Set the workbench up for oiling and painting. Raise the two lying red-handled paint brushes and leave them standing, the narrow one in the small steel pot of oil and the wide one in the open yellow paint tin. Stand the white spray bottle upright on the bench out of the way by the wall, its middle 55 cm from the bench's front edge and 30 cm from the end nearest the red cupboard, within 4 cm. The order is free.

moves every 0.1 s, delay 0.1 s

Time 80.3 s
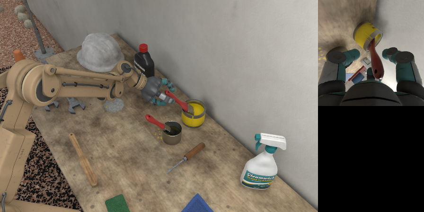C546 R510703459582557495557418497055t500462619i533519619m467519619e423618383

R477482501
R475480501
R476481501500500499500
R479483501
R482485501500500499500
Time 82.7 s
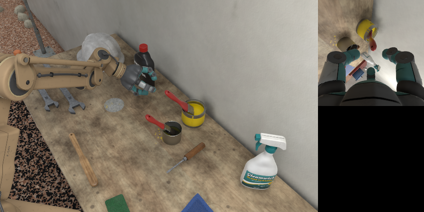C546 R491689460583555495555416497055t500462619i533519619m467519619e412608377

done
